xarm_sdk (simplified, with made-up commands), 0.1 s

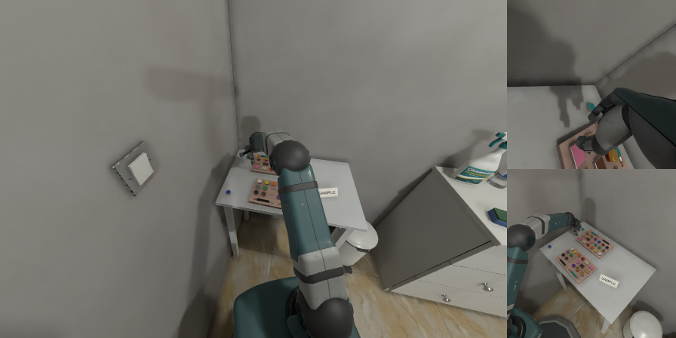R 770 58 54, 1 -9 -100, 98 18 -1, 21, tips 15 22 124, 15 73 125, 7 43 74. Base. Camera 23 160 687, 72 -11 -68, -15 -99 0
arm.set_servo_cartesian([770.3, 58.1, 53.5, -179.5, 5.0, 100.5])
arm.set_gripper_position(190)
arm.move_thumb(15.0, 21.6, 124.2)
arm.move_index(15.2, 72.6, 125.4)
arm.move_middle(6.6, 43.5, 74.3)
base.move(0.0, 0.0, 0.0)

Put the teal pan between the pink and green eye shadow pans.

arm.set_servo_cartesian([773.5, 60.5, 52.0, -180.0, 5.1, 100.6])
arm.set_gripper_position(191)
arm.move_thumb(15.1, 21.4, 124.2)
arm.move_index(15.2, 72.5, 125.4)
arm.move_middle(6.6, 43.5, 74.5)
base.move(0.1, 0.0, 0.0)
